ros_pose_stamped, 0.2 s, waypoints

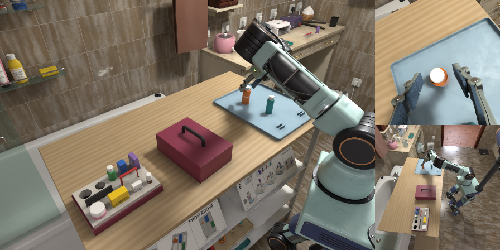R 483 -492 103, 48 -28 -83, -52 -85 -1, 64. Base. Camera 126 610 706, 44 -67 -60, -85 -53 -3
pose: {position: {x: 0.4832, y: -0.4916, z: 0.1030}, orientation: {x: 0.921, y: -0.260, z: 0.281, w: 0.073}}
gripper: {position: 0.0640}
base: {forward: 0.0000, left: 0.0000, turn_left: 0.000}

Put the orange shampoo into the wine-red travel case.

pose: {position: {x: 0.4832, y: -0.4916, z: 0.0941}, orientation: {x: 0.921, y: -0.260, z: 0.280, w: 0.072}}
